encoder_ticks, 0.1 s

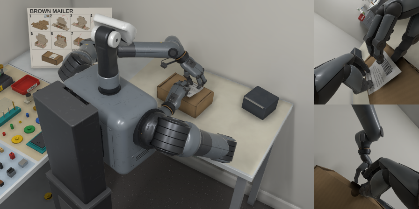R joints 48 22 -93 87 -54 -82 119, 547 101 904, 87 15 -47, 47 5 88, 28, tips 17 22 124, 25 67 124, 6 66 124, -13 40 66. L joints 50 51 -52 94 84 -50 -44, 638 104 889, 26 -1 -96, -16 99 -5, 22, tips 17 -30 123, 25 -68 124, 6 -68 124, -13 -40 61. Torso joints 649. Base. Camera -531 -719 2035, 55 50 -67, 69 -73 2
2599,2304,984,3039,1437,1117,3398,28,17,22,124,25,67,124,6,66,124,-13,40,66,2613,2628,1455,3120,3000,1477,1550,22,17,-30,123,25,-68,124,6,-68,124,-13,-40,61,649,0,0,2048

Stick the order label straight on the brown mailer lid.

2599,2310,971,3072,1439,1091,3383,26,17,25,123,25,67,124,6,66,124,-13,41,66,2613,2628,1453,3115,3001,1475,1547,28,17,-25,123,25,-69,124,6,-69,124,-13,-41,61,649,0,0,2048
